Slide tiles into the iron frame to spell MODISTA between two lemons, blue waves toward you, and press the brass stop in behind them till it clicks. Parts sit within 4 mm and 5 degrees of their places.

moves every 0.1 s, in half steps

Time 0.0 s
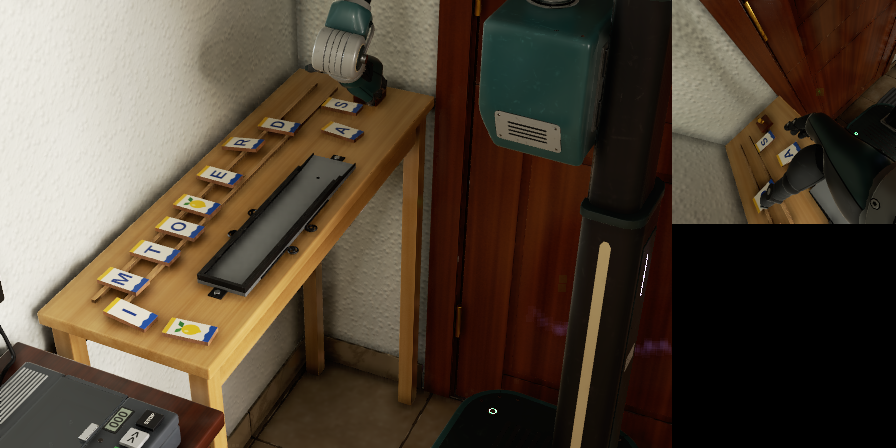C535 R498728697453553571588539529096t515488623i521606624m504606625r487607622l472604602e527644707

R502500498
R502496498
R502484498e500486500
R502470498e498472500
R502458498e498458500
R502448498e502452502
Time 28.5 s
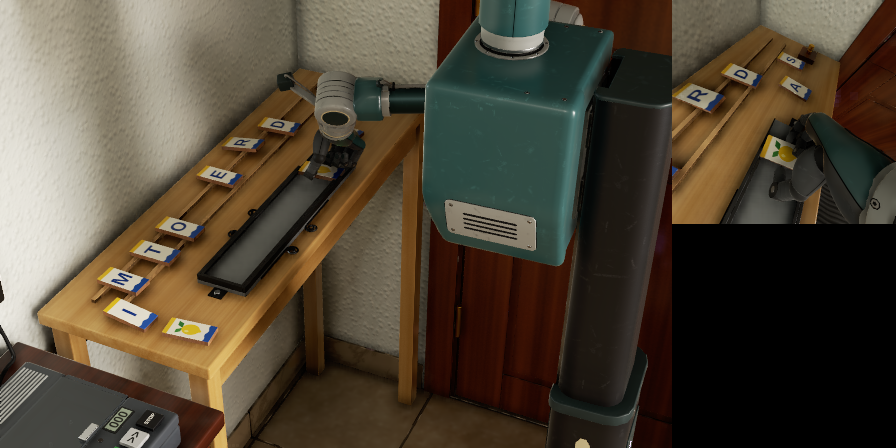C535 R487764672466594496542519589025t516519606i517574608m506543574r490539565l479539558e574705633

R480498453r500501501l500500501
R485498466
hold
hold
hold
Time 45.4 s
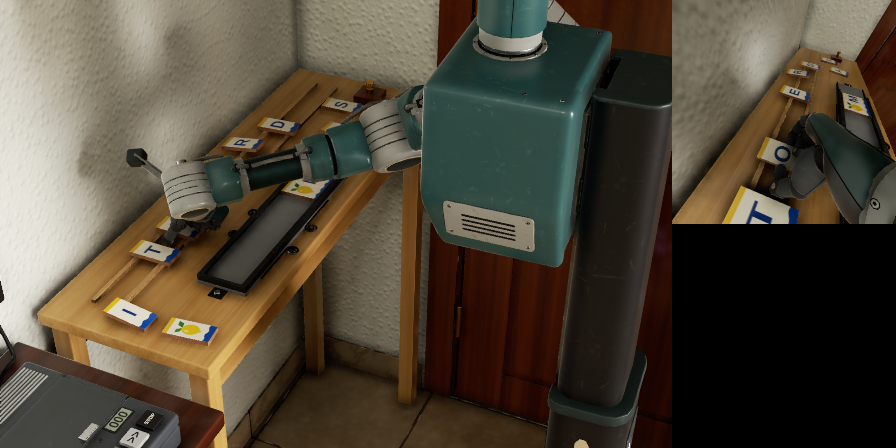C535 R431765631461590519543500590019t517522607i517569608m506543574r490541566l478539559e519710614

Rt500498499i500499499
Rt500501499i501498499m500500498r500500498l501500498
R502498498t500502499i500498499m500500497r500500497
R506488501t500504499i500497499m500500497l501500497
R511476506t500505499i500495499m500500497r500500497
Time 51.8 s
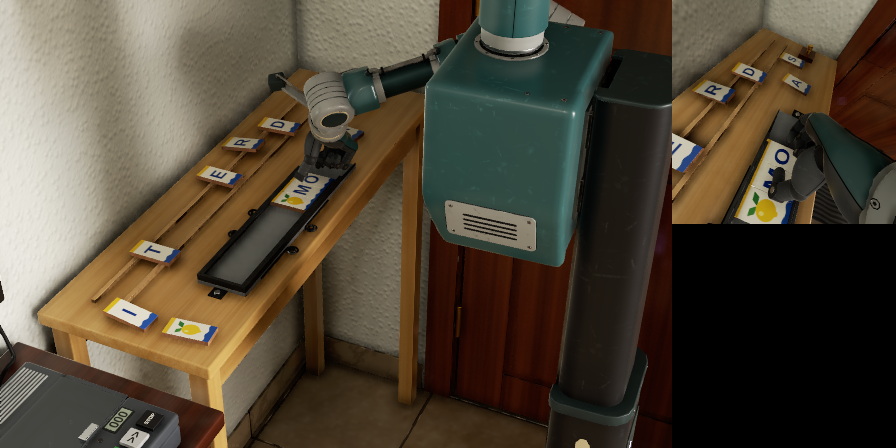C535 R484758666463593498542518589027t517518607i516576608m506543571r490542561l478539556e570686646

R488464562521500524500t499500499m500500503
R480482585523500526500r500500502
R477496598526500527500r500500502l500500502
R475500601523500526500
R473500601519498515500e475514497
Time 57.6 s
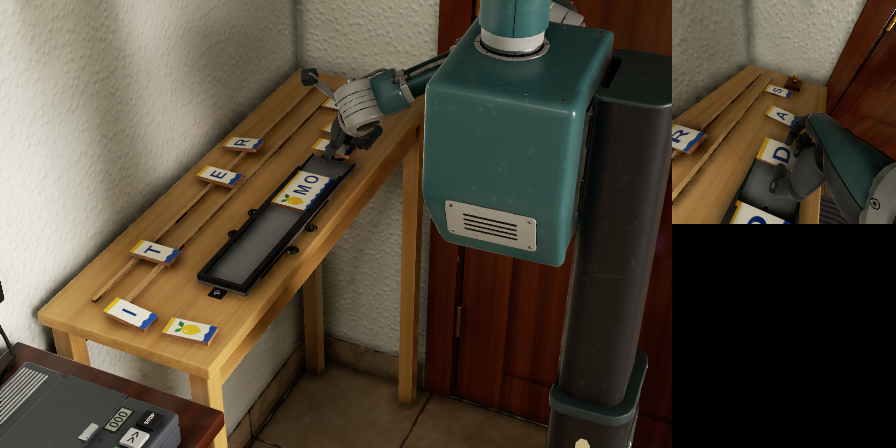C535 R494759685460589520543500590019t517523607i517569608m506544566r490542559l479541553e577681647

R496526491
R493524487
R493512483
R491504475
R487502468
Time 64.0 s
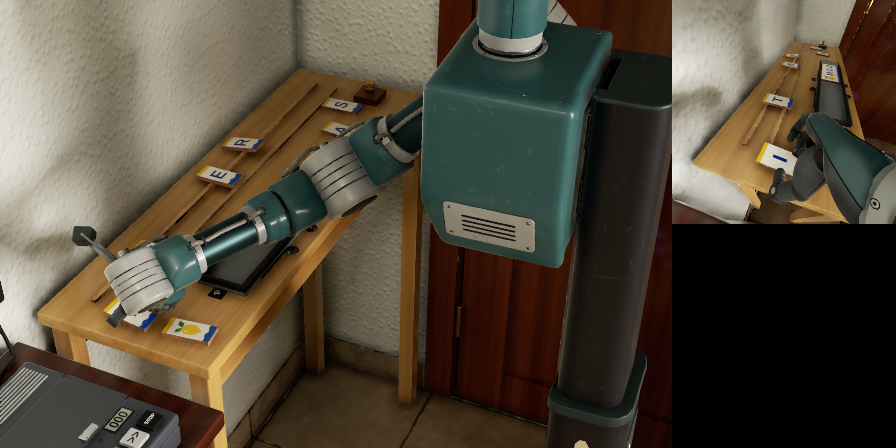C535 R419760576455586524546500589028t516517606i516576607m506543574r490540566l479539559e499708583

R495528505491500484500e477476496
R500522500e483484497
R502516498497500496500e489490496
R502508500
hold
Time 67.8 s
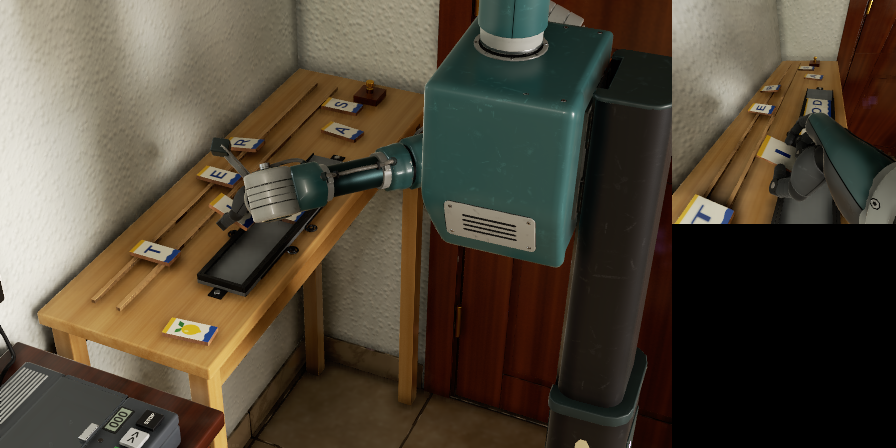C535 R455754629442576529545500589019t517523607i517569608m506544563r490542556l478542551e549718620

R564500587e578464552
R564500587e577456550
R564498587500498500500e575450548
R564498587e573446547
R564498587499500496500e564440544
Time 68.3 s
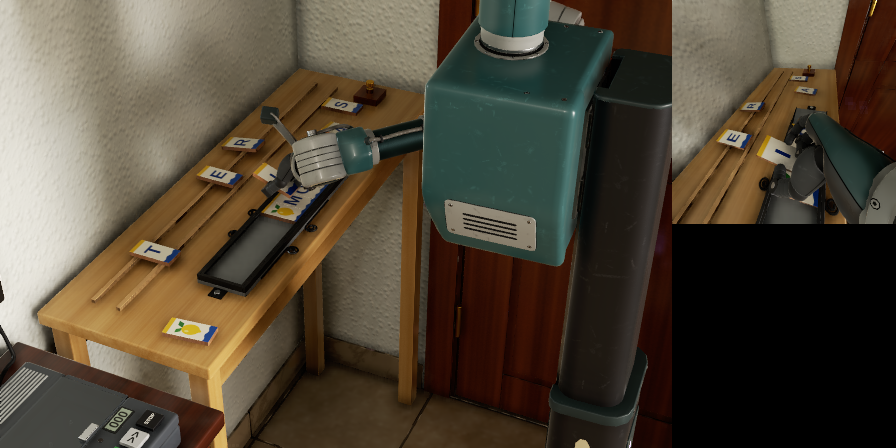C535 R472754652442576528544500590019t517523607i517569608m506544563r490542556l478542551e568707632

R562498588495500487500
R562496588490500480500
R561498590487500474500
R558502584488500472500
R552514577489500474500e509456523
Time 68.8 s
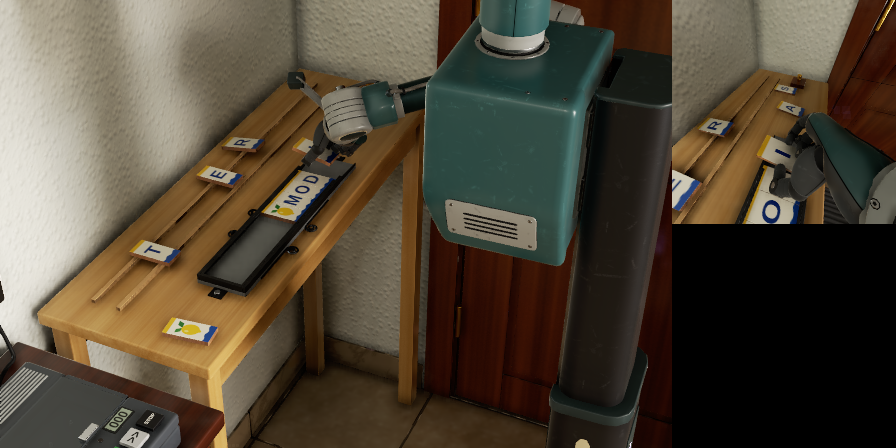C535 R488754676456587522544500590019t517523607i517569608m506544563r490542556l478542551e578691641

R542522559489500474500
R527522542489500476500
R514518522490500482500
R506508509496500491500
R504502501499500496500
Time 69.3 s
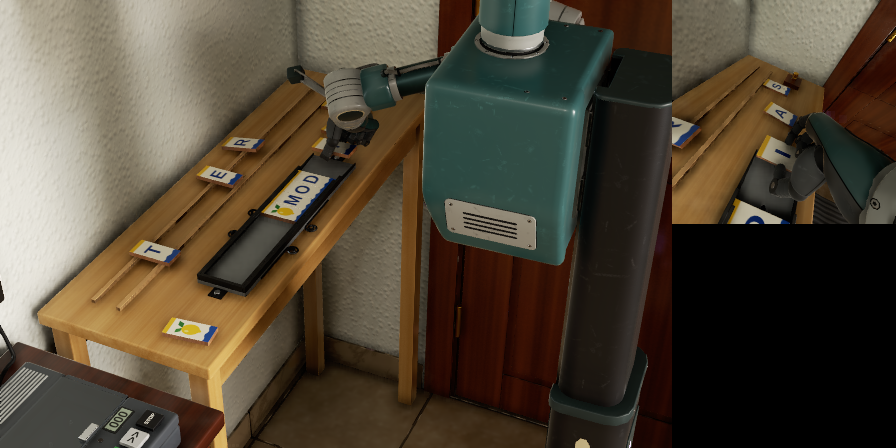C535 R495760686472595513544500590019t517523607i517569608m506544563r490542556l478542551e576689643

R502498498
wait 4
R501498496
hold
hold
hold
R497512495500498500500
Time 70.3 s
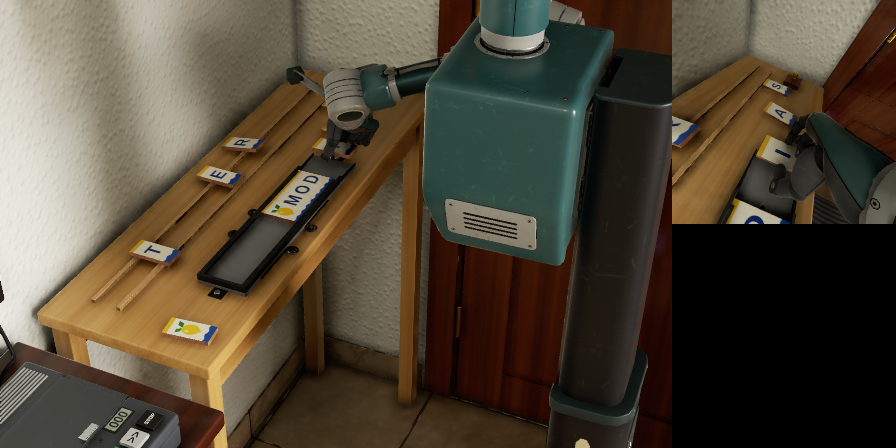C535 R495760685472595513544500590019t517523607i517569608m506544563r490542556l478542551e575689643

R494524491500496500500
R491522485
R493512483
R489506474
R488502470
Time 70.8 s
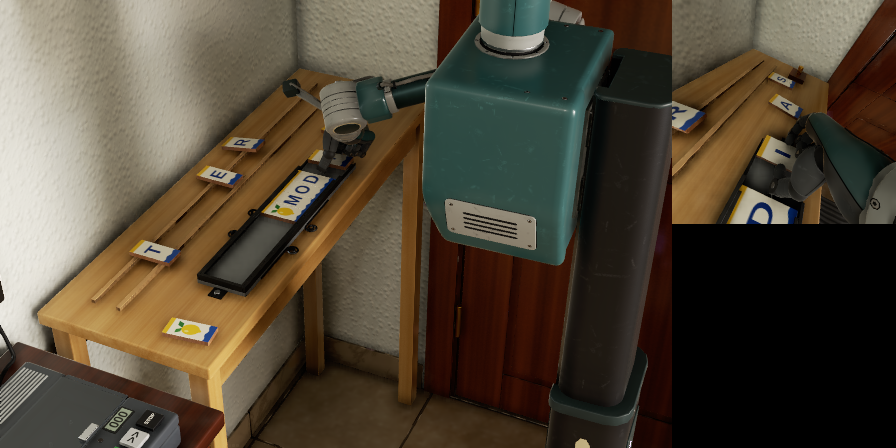C535 R493765682472595513542500591019t517523607i517569608m506544563r490542556l478542551e574693642

R491498477
R498500488
hold
hold
Rt500504498i500495498r500501500
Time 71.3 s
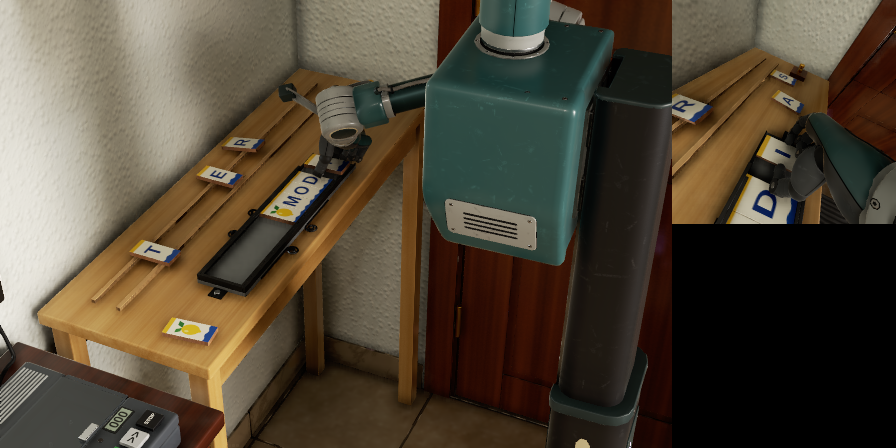C535 R491765679472595513542500591019t517523607i517569608m506544563r490542556l478542551e573694641

Rt500502499i500498499
Rt500499500i500501500r500499500
Ri500501500r500499500
Rt499497500i500502500
Rt499497500i500503500
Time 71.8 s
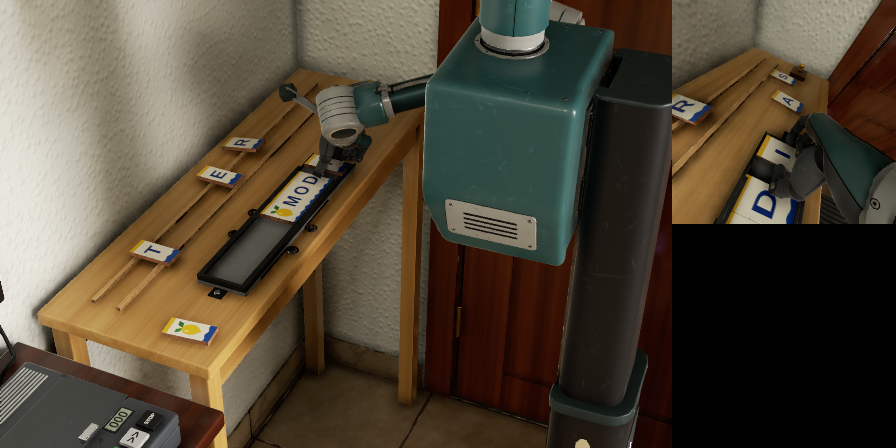C535 R491765679472595513542500591021t517521607i517571608m506544563r490542556l478542551e573694641

Rt499496500i500503500
Rt499496500
R499498496t499496500i500501500
R496498493491500504500
R494496489481500508500
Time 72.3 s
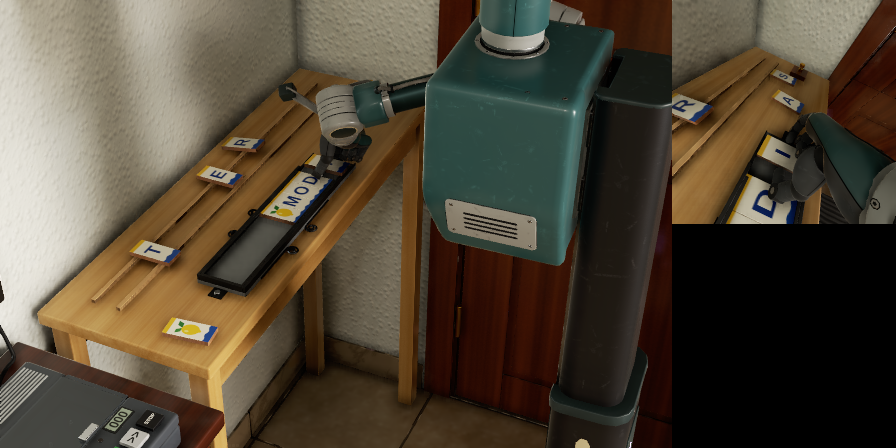C535 R491765679471595510542503591028t517517607i517574608m506544563r490542556l478542551e573694641

R490494482477502509500i500501500m500500501l500500501
R486494472477502509500t501502500r500500501
R482494461485500507500
R481496455t500502500e491508498
R480498451e485512497
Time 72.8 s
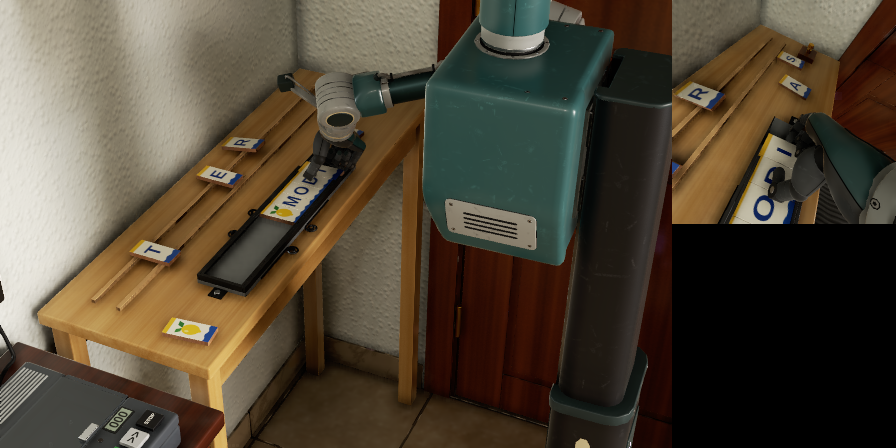C535 R488764672465594496542519589027t517518607i517575608m506544564r490542557l478542552e573693641

R478500453
R487500468
R495498487
hold
hold
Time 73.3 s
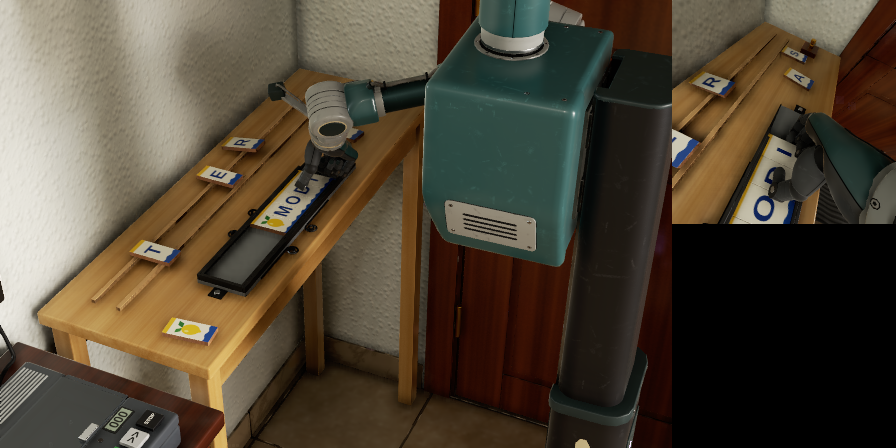C535 R484764665466594496542519589027t517518607i517575608m506544564r490542557l478542552e571696640

hold
R502486500t500498500i500502500m500499503r500500502l501499502
R503470505t499499500i499502500m500500506
R508454521506502509500m500500506r500499506l501498505
R514448538514504518500m500500506r500500504
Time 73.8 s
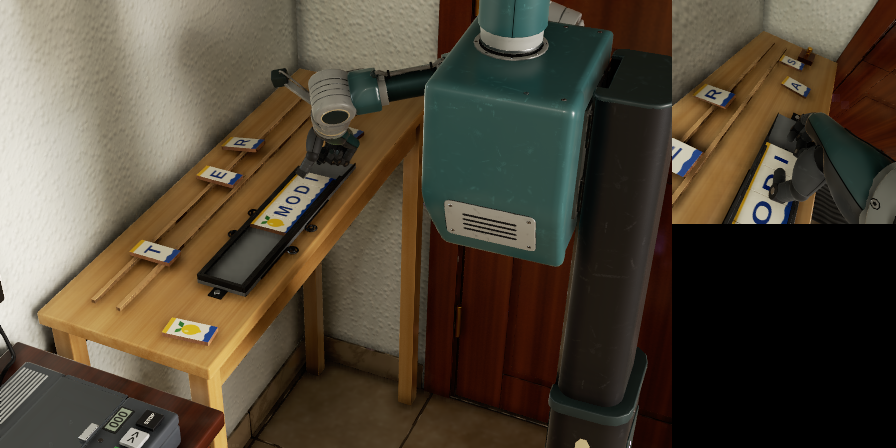C535 R485757668462592499542518589028t516517607i516577608m506544570r490541562l479540556e573693642

R523456563519506523500m500500504r500500503l500500503
R527468582519506525500m500500503r500500502l500500502
R529484594521504524500r500500502l500499502e537456511
R529496596521504524500
R532502598521504524500r500499501
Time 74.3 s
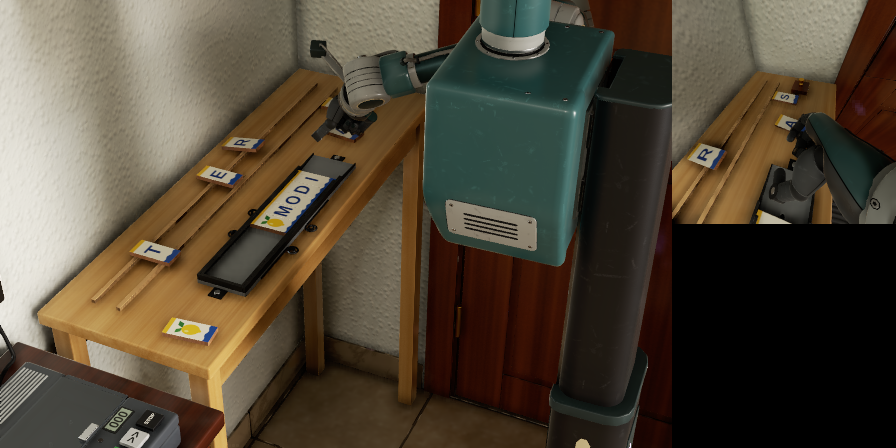C535 R491752692444581517543511590028t516517607i516577608m506544574r490541565l478539559e583683644

R530500598518504521500r500499501l501500501
R528498598511502506500
R526496601504500489500
R524496601500500478500
R522498600499500476500
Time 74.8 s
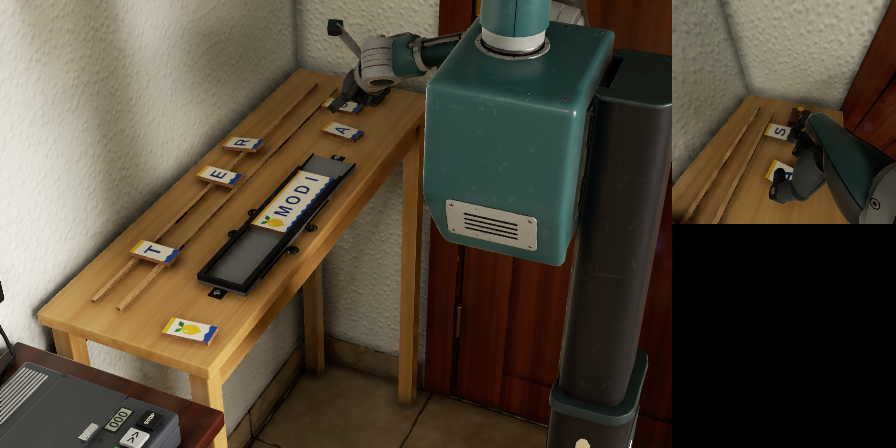C535 R497752716445581522543505590028t516517607i516577608m506544574r490540566l479539560e581682645

R520504592499500476500
R520510580497500474500
R513514556493500475500
R507516535491500477500
R501510514495500485500
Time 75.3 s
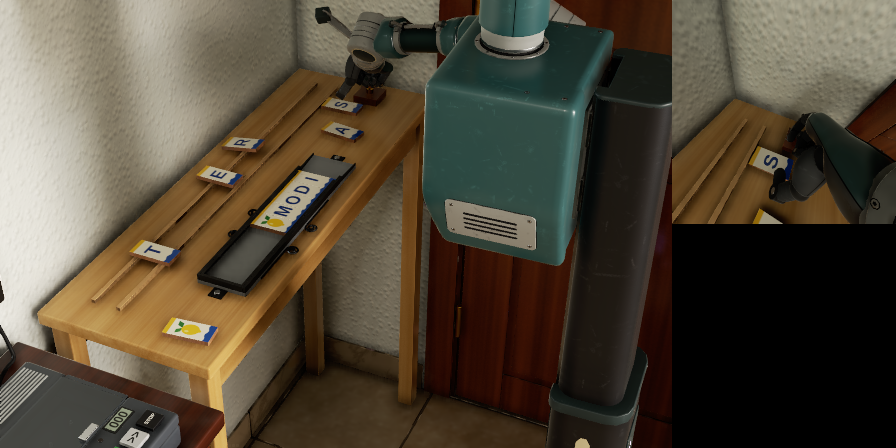C535 R502755734463592517543501590028t516517607i516577608m506544574r490540566l479539560e565687646

R500502502
R504498497
hold
hold
hold
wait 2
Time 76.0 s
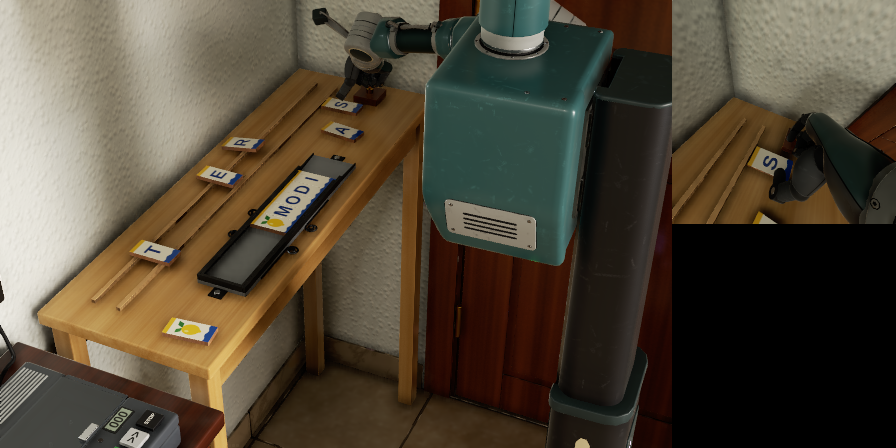C535 R502756735466593516543500590028t516517607i516577608m506544574r490540566l479539560e563687646

R501496496
hold
R501496496
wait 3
R487514498504502499500
R474532501505502497500
R471542498505500497500
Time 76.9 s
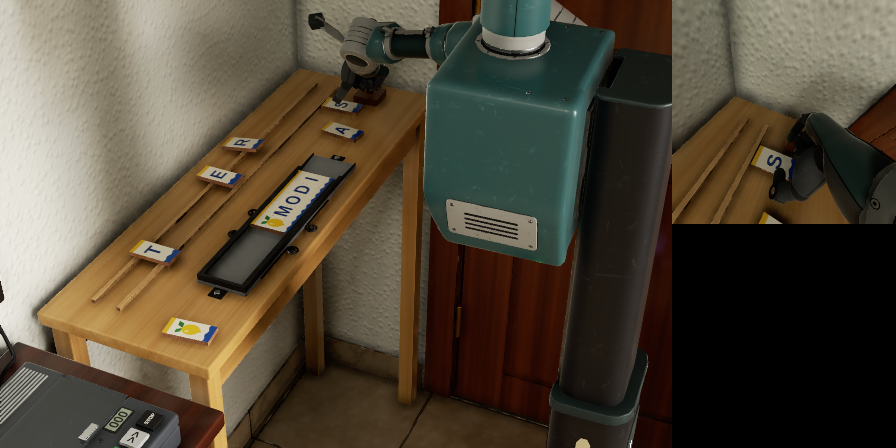C535 R499759735467593518544498590028t516517607i516577608m506544574r490540566l479539560e558690645

R485538497505500497500
R497528496
R501520496
hold
hold
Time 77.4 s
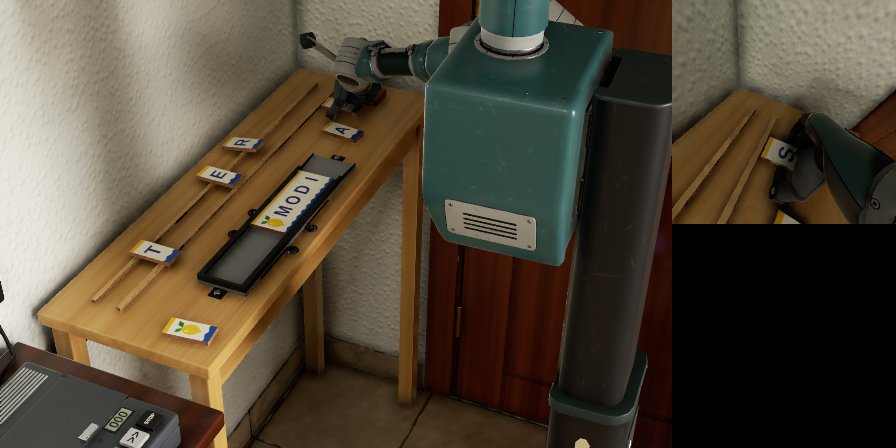C535 R497766736468593520544496590028t516517607i516577608m506544574r490540566l479539560e551693642

Rm500500501
R502500498
hold
hold
Rt501503500i501497500
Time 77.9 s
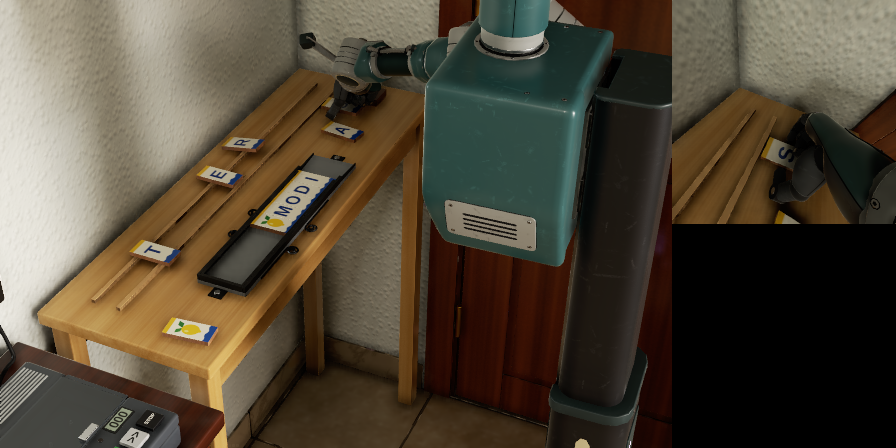C535 R497767736468593520544495590028t516517607i516577608m506543574r490540566l479539560e551693642

Rt501506500i501495500
Ri501495500
Ri500495500
Ri500495500
Ri500499500
Rt500498499i501498499
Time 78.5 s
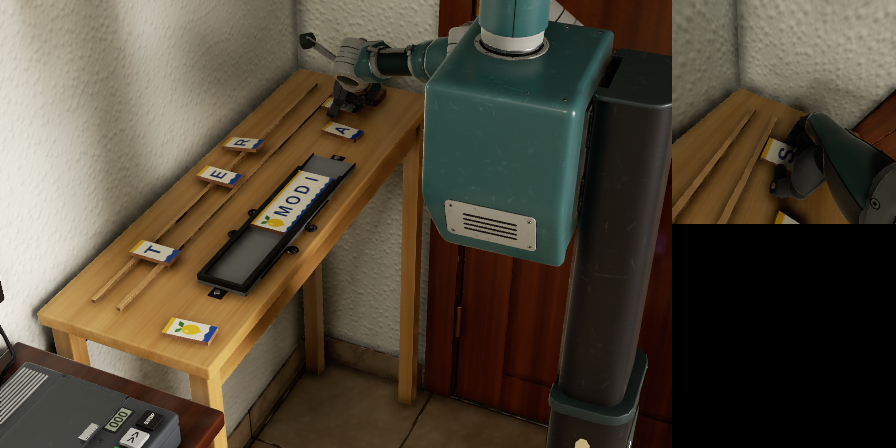C535 R497767736469593520544495590019t517523607i517570608m506543574r490540566l479539560e551693642

Rt500501499i501496498m500500498r500500498l500500498
R503496495m500500497r500500497l500500497
R502486491t500504499i500496499m500500497r500500497
R502472487500500502500t500505499i500495499m500500497r500500497l501500497e524486509
R503458473504500511500t500503499i500496499m500500497r500500497e560480513
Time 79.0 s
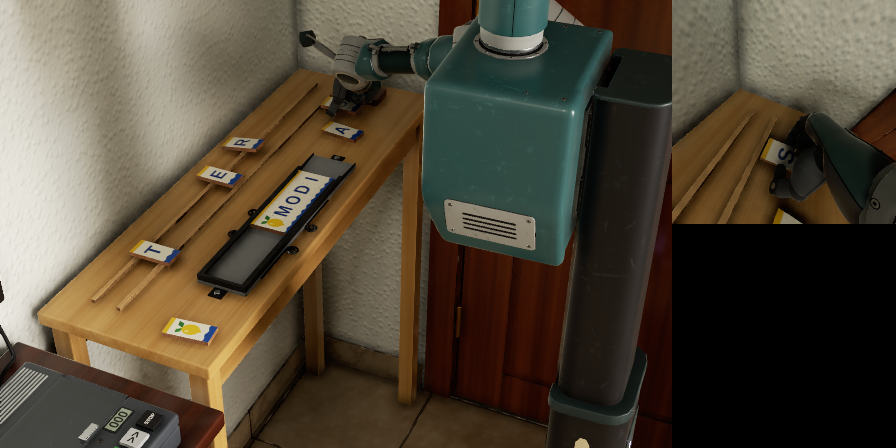C535 R497764735468593520544495590019t517523607i517569608m506544571r490540562l479539556e554692643

R502452451508500519500m500500497l500501498
R503462422509498525500m500500497r500501498
R499476402509498525500i501495498l500501499
R497492393507498527500t500504498i501494498m500501498r500501498l500501498
R493498391507498523500m500501497r500501498e556488493
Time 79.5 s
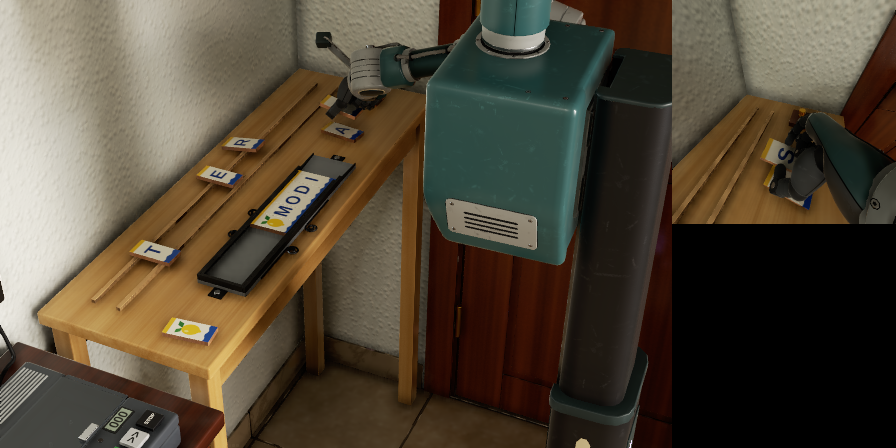C535 R496756719453584527544496590019t517523607i517569608m506544567r490541559l479540554e577687644

R493500393499498506500t500505498i501493498r500501498l500501498
R492498396492500489500t500506498i501492497m500500498r500501498
R489500404486500480500l500501499
R489506414485498476500m500500499r499501499
R491510436485498476500
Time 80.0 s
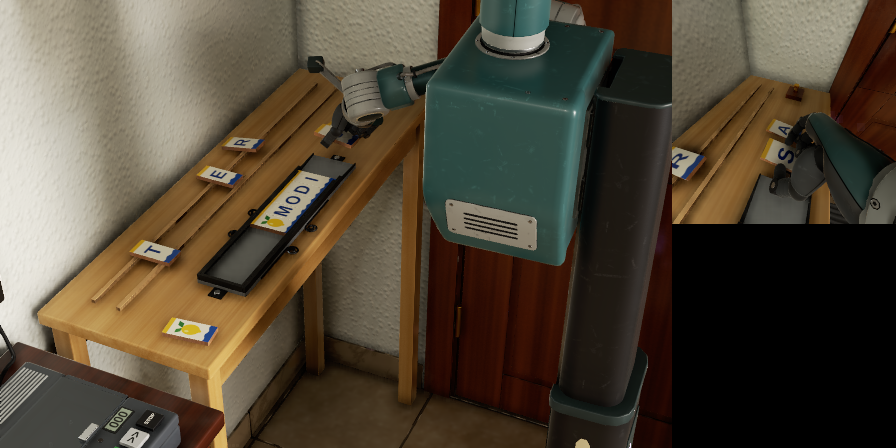C535 R494757691456587522543499590019t517523607i517569608m506545563r490543556l478542551e580687643

R494512458487500476500
R496508478493500485500
Rt500504498i501494498
Rt500502499i501496499m500500501r500500501
Rm500500502l501499501
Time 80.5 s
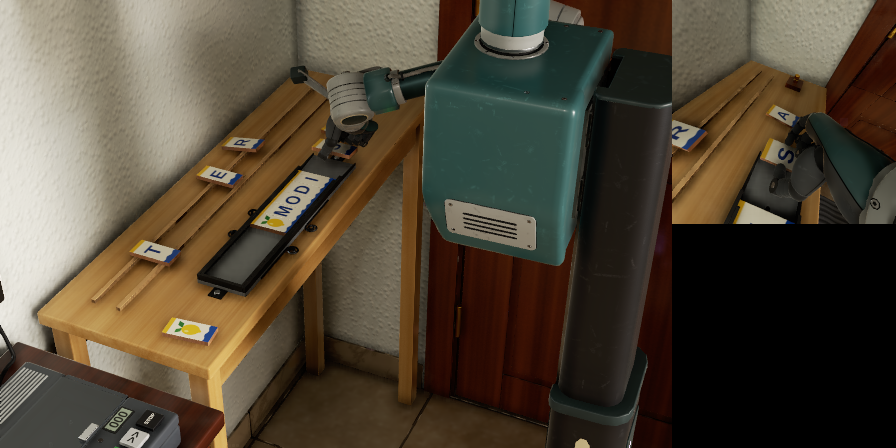C535 R493759686466593516543500590019t517523607i517569608m506545563r489543556l478542551e577689643

Rm500500503r500499502l501499502
Rt499502499
hold
hold
hold
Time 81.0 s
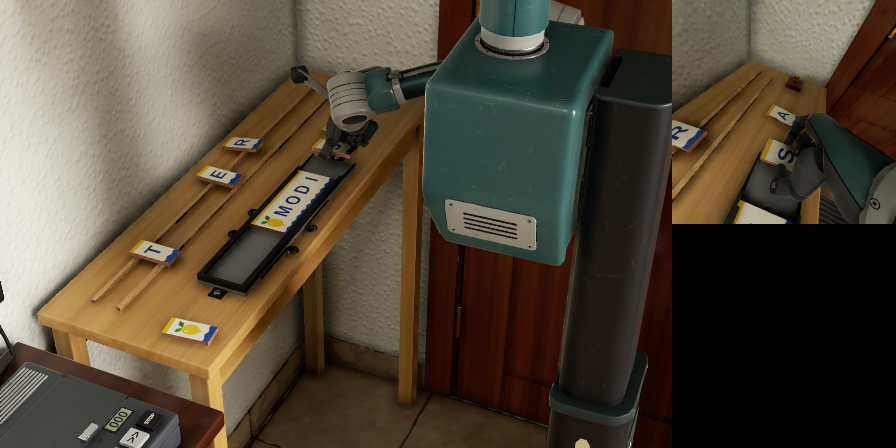C535 R493759686466593516543500590019t517523607i517569609m506545566r490542558l478541553e577689643

R502500498
hold
hold
hold
R496512493504502509500
R494524489507504517500
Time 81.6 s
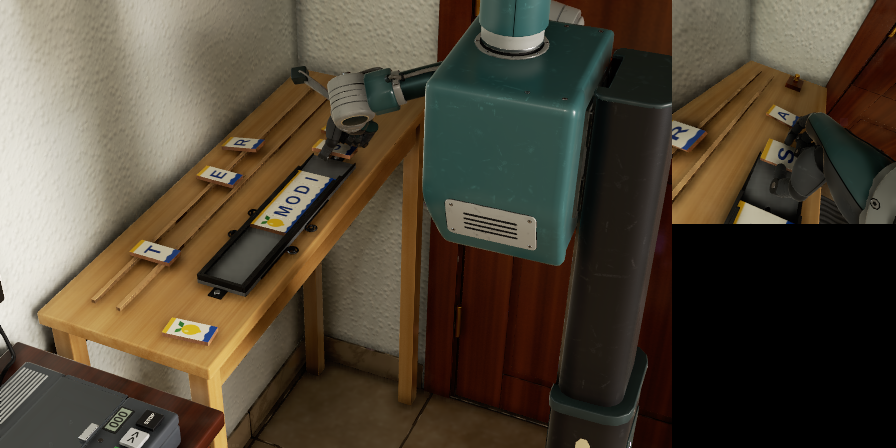C535 R493760686464592517544500590019t517523607i517569609m506545566r490542558l478541553e577690642

R495524485507504513500i500495498r500500501
R493510483t500502499
R489506474m500499501e491508498
R488502470i501496498
R491500477
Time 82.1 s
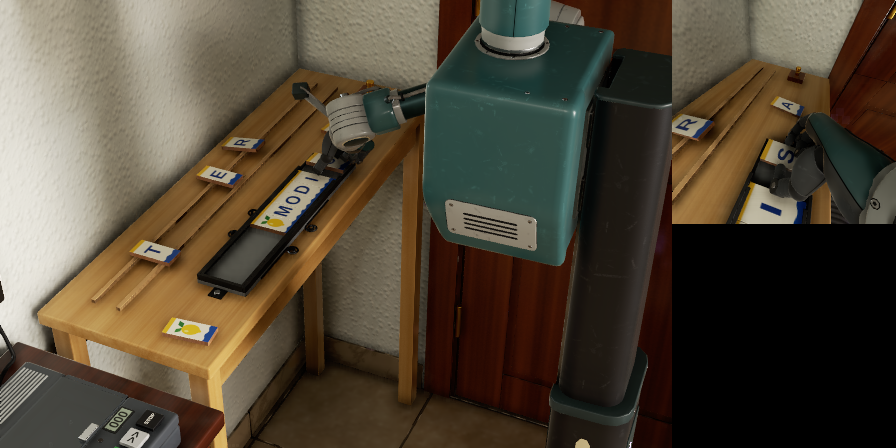C535 R490764681459589521545500589019t517523607i517569608m506544567r490542559l478541553e576694640

hold
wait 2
Rt500501499i500498499
Rt499500500i500500501
Rt500499500i500501500
Rt500498500i500502500
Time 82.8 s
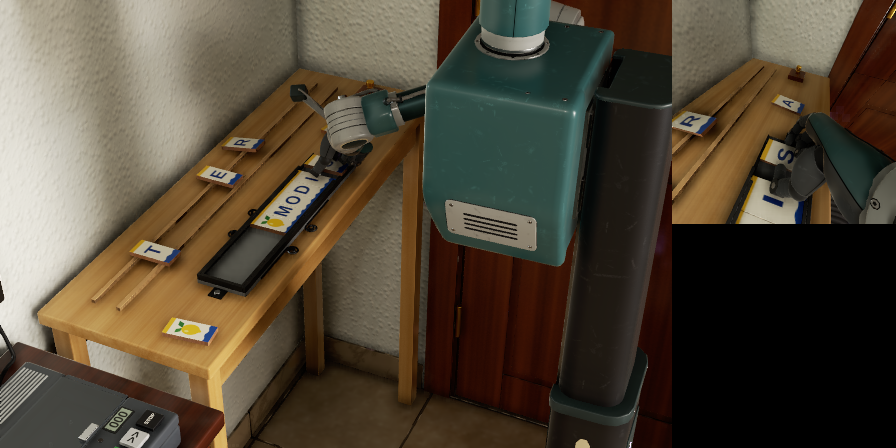C535 R490764680459589521545500589019t517523607i517569608m506544567r490542559l478541553e576694640

Rt500497500i500503500
Rt499496500i499503500
Rt499495500i499503500
Ri500502500
R501500496493498497500t499497501
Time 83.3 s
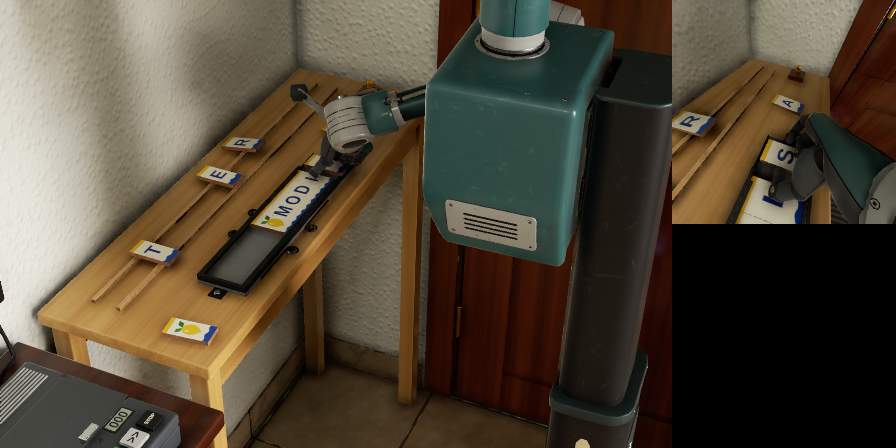C535 R490764680459589520545500589026t517518607i516574608m506544567r490542559l478541553e576694640

R500500492480496494500
R497498486470496492500
R493496475465496489500
R487494466474496491500
R481496455487496494500t500501500
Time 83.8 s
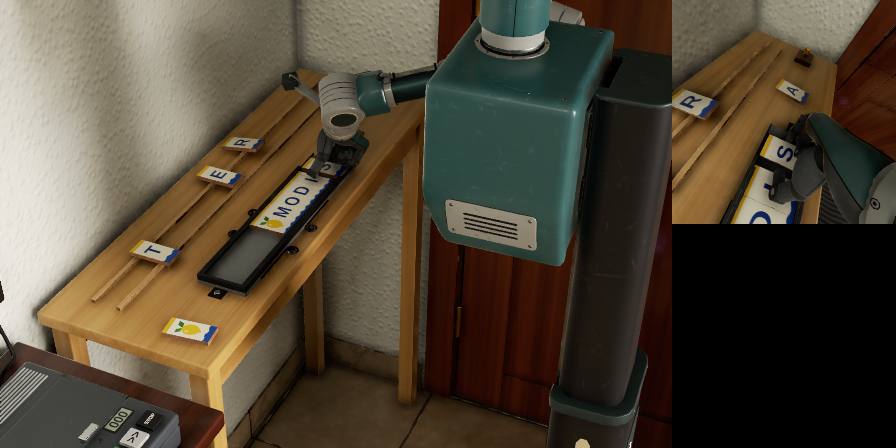C535 R489764676465594500543517589028t516516608i517574608m506544567r490542559l478541553e574692642

R480498451496498499500t500502500
R480498451
R484498460
R492498479
hold
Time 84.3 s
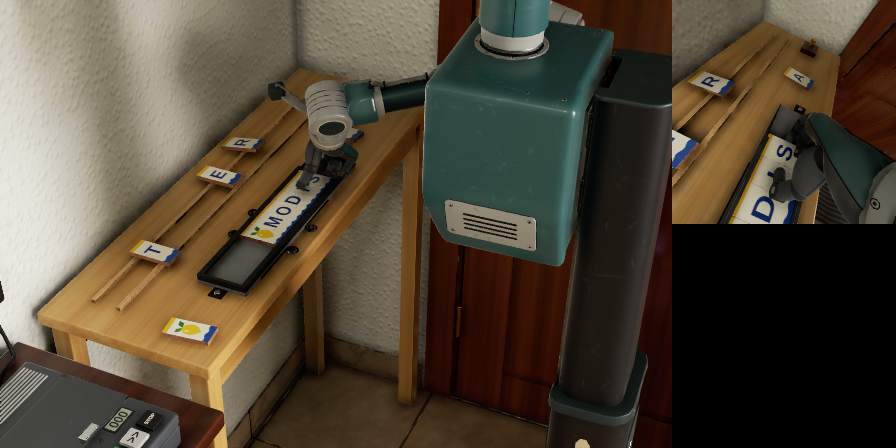C535 R484764665466594496542519589026t516518608i517575608m506544567r490542559l478541553e571696640

Ri499499499
hold
hold
R499484496t500498499i500503500m500500502r500500501l500499501
R494468491502500502500t500499499m500500504r500498503
R479452478509502513500i500502500m500500505r500498504l500500502
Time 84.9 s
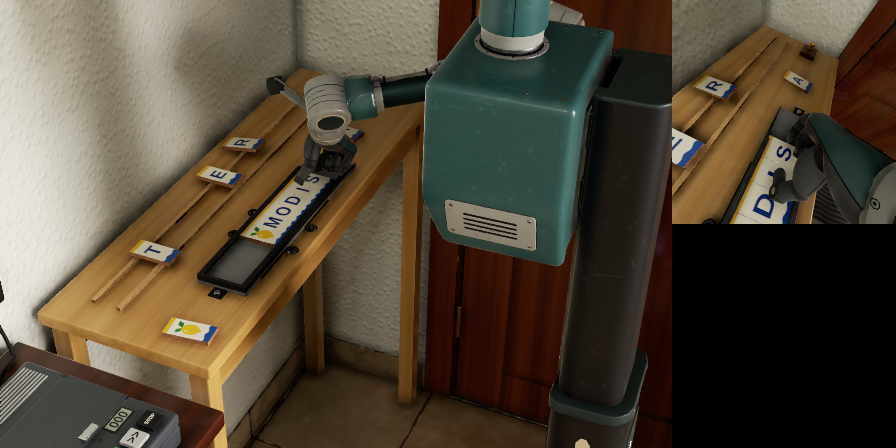C535 R483760664465594497542519589028t516517607i516577608m506543570r490540561l478540554e571695640

R464448460516506521500m500500504l500500502e498504498
R446460441522506528500m500500503r500500502
R429476429522506530500r500500502l500500502
R421492422522504530500r500500502
R419498420522504528500l501500502e442562452
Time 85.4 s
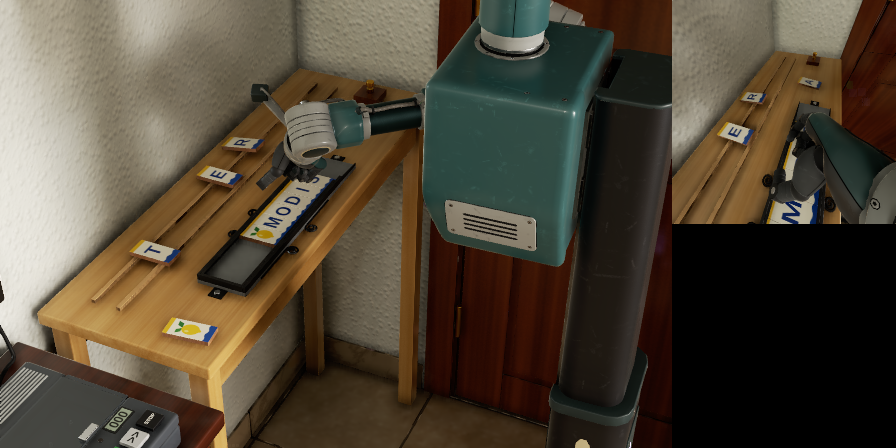C535 R466752649443581515542513590028t516517607i516577608m506543574r490540565l478540557e564704635

R419502422518504519500e429554451
R415498423514502509500e417546449
R416498425511500502500l500499501e410536447
R415498423508500500500e406528445
R416498425508500498500e403520444
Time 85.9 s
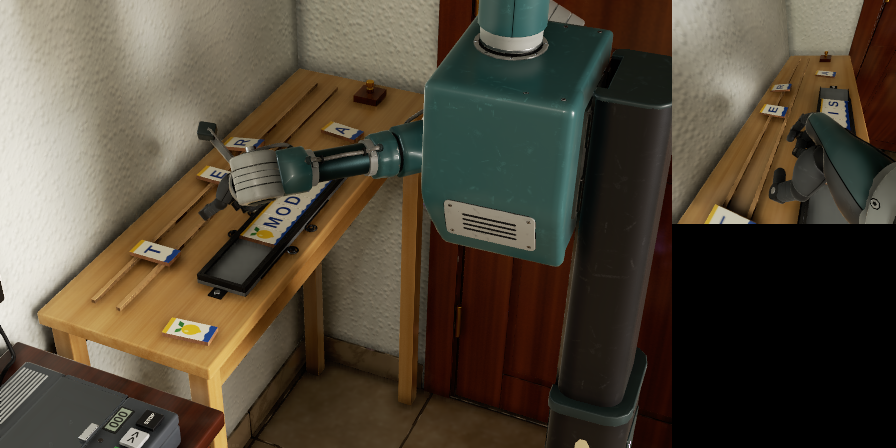C535 R444752630439575524543506590028t516517607i516577608m506543574r490540566l478539559e543715621

R418500425507500495500e402512440
R423506430504500489500e404502438
R430512436499500484500e411494440
R448516455494500481500
R468518472492500479500
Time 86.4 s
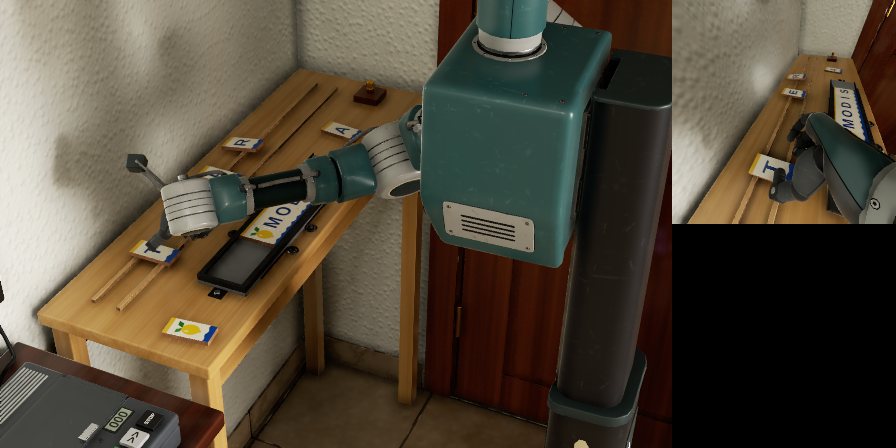C535 R427756615449583525543500590028t516517607i516577608m506543574r490540566l478539559e520716606

R485512487493500485500
R495504493
hold
hold
hold
R492512500497500495500
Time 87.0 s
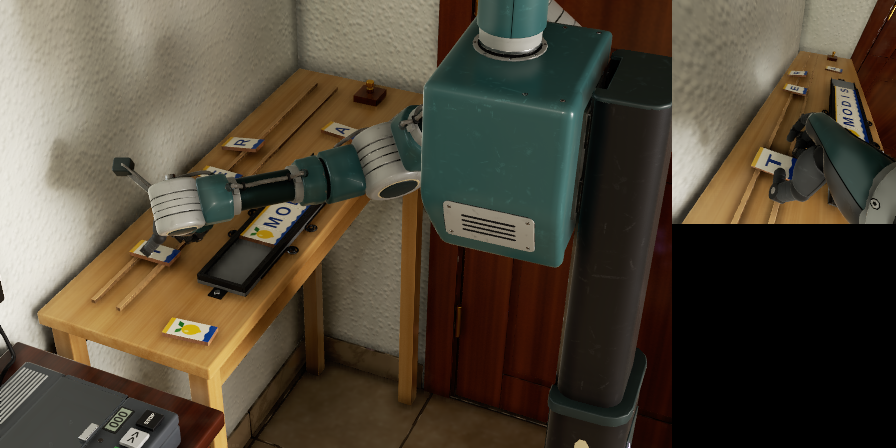C535 R425757614453585522543500590028t516517607i516577608m506543574r490540566l478539559e516715604

R482526502493500487500
R482530502493500487500
R492526500496500491500
R498520498
R502514498500500498500
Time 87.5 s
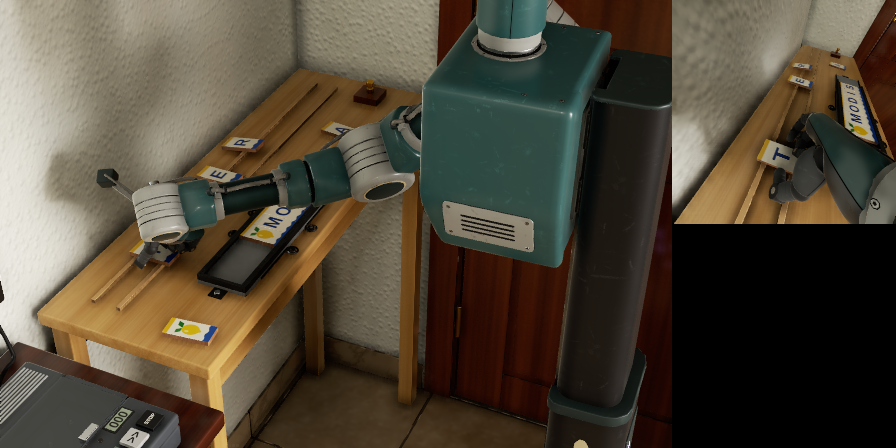C535 R422764615461590519543500590028t516517607i516577608m506543574r490540566l478539559e511713600

R502508498
hold
hold
hold
Rt501505500i500495500
hold
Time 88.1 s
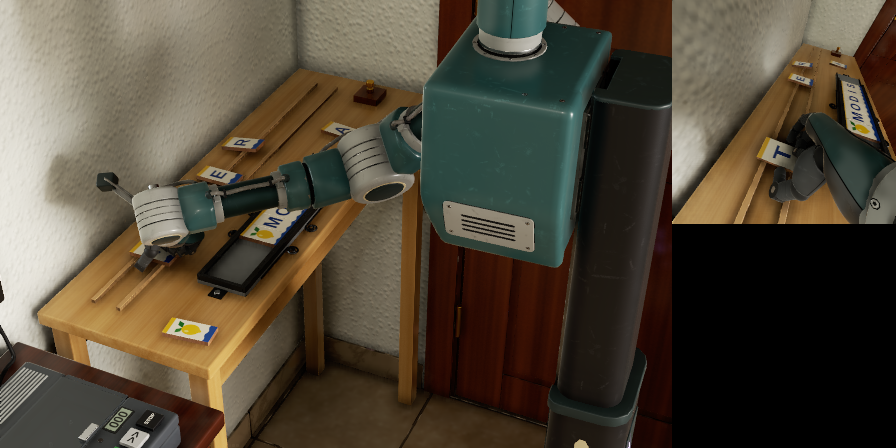C535 R422765615461590519543500590024t516520607i516574608m506543574r490540566l478539559e511713600

Ri501495500
Rt500502500i500495500
Ri500495500
Rt500499500i500499500
Rt500499499i500499499
Rt500502499i501497499m500500497r500501498l501500498
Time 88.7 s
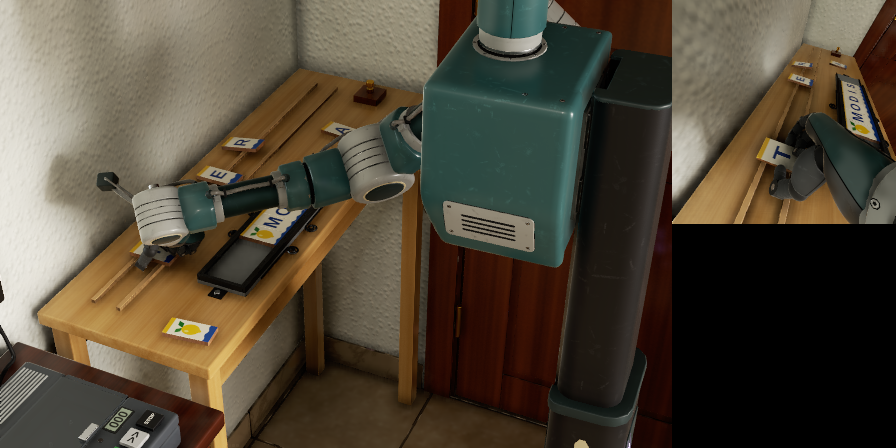C535 R422765615461590519543500590020t517521606i517569607m506543574r490540566l478539559e511713600

R504492499t500502499r500500497
R507480503t500503499i500496499m500500497r500500497l501500497
R520470517503500505500t500504499i500494498m500500497r500500497
R539462531507500515500t500503499m500500497r500500497l500500498e549508549
R559462550510500520500t500502499i501495499m500500497l500501498e576512564
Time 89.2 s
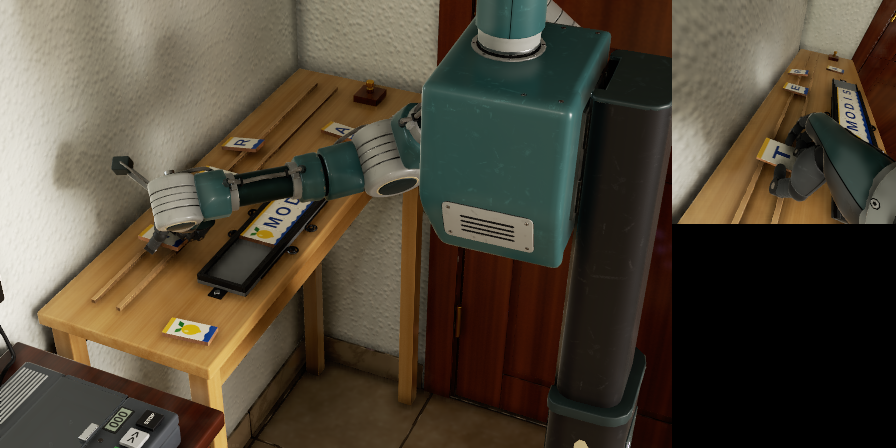C535 R426759618457588521543500590019t517523607i517569608m506544569r490540561l479539555e516714605

R571466561511500524500r500501498e591510570
R577474568511500522500t500503499i501495498m500501498l500501499e599504566
R580486572510500520500t500502499l500501499e600498562
R580494572509500515500t499502499r500501499e597490556
R580498574e590482553
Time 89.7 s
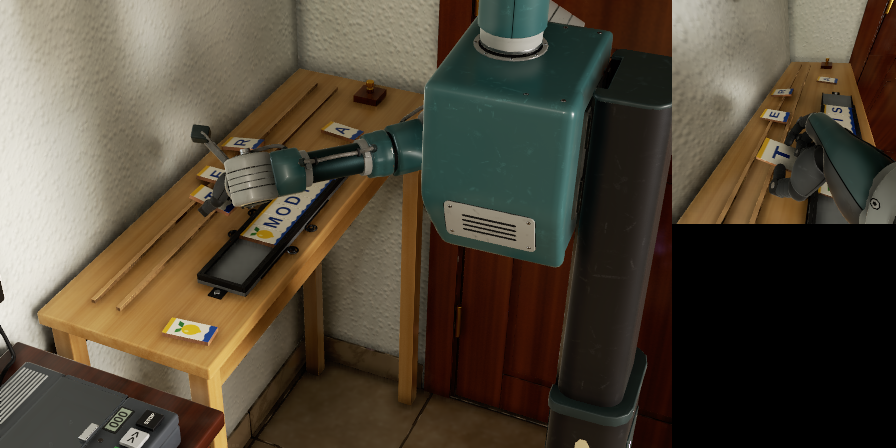C535 R447754639441576528543500590019t517523607i517569608m506545566r490541559l478541553e541715622

R578498574m500500501r500501500e585472550
R578500574e583466547
R580498574e582460545
R580498574e580454541
R580498574e577448540
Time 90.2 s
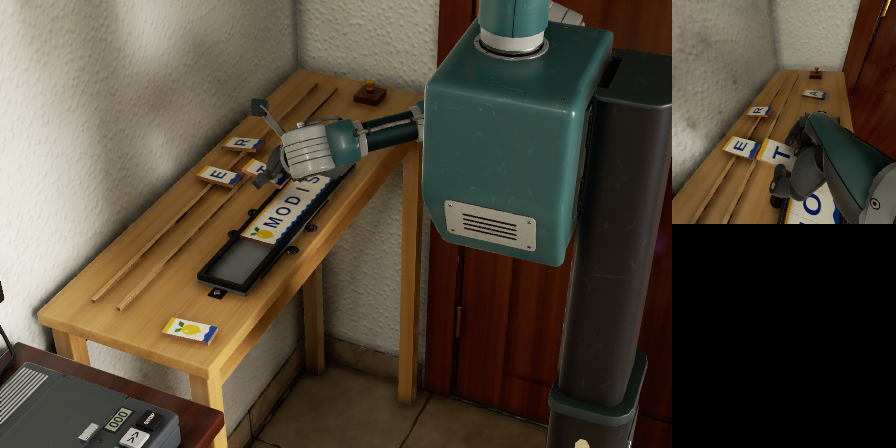C535 R467754659441576528543500590019t517523607i517569608m506545567r490542559l478541553e563706634

R580500574e573442537
R578502574497500496500
R576508575494500489500
R571514571493502483500
R566520566491500477500
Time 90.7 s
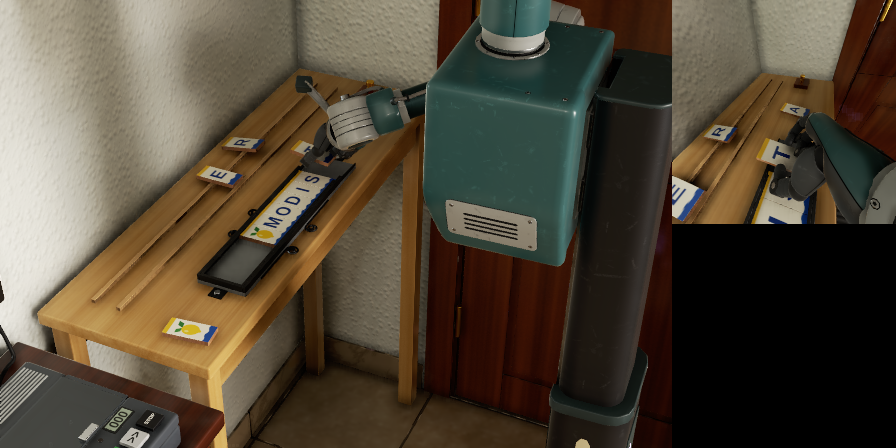C535 R487756678448582525543500590019t517523607i517569608m506545567r490542559l478541553e578691641

R554518555489500476500
R538512537489500476500
R522506520490500482500t500503498m500500499
R510504508t500502498
hold
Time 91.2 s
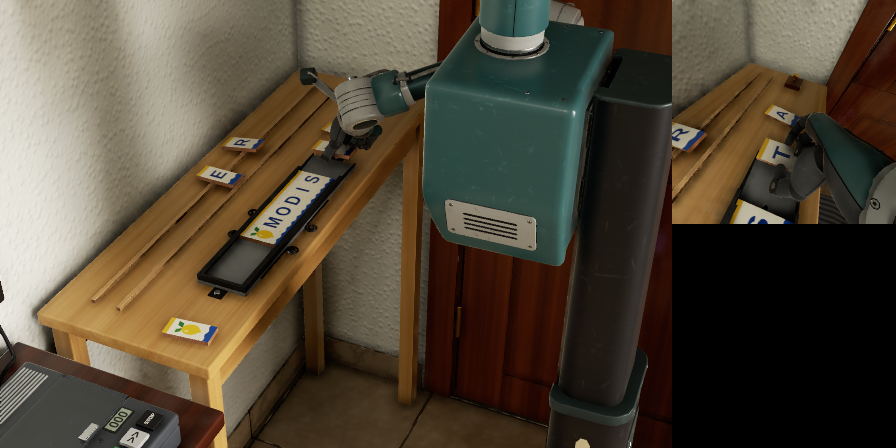C535 R494760685461590518543501590019t517523607i517569608m506545566r490542559l478541553e579686644

R502498498m500499500
Re497494505
hold
hold
hold
